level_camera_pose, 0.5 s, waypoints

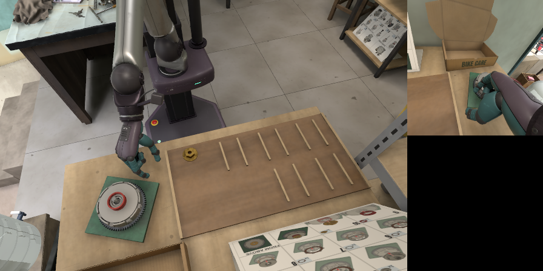R -181 583 277, 34 92 -22, -44 -5 -90, 25, tips 15 19 124, 15 74 125, 6 44 74, -10 41 66, -21 39 60. Camera 689, -5 84 54, 100 6 0
R455646319534592478456495410025t500500500i500500500m500500500r500500500l500500500

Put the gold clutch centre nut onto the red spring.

R477654337502600499480499402021t500503500i500499500r500500499l501501500
